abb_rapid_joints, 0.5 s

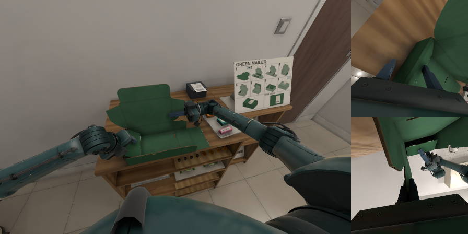R joints 50 36 -56 60 -28 72 -100, 544 -117 118, 1 100 1, -100 1 0, 3. L joints 57 40 -74 118 40 -78 99, 464 102 47, 47 -16 -87, 33 -88 34, 70. Torso joints 364. Base. Head -15 42. Camera 109 -22 499, 72 -19 -67, -26 -97 0
T_ROB_R: MoveAbsJ [49.5,35.6,-56.2,59.9,-27.8,72.4,-100.3], vmax, fine, tool0;
T_ROB_R: g_MoveTo 2.6;
T_ROB_L: MoveAbsJ [56.6,40.4,-74.1,118.0,40.3,-78.1,99.0], vmax, fine, tool0;
T_ROB_L: g_MoveTo 70.4;
Set_torso [364.1];
Set_base [0.0,0.0,0.0];
Set_head [-15.0,42.1];

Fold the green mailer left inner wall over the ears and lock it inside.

T_ROB_R: MoveAbsJ [49.7,35.5,-56.6,59.6,-28.2,72.6,-100.1], vmax, fine, tool0;
T_ROB_R: g_MoveTo 0.5;
T_ROB_L: MoveAbsJ [62.7,37.4,-82.8,115.5,29.0,-77.6,79.1], vmax, fine, tool0;
T_ROB_L: g_MoveTo 46.3;
Set_base [0.0,0.1,0.0];
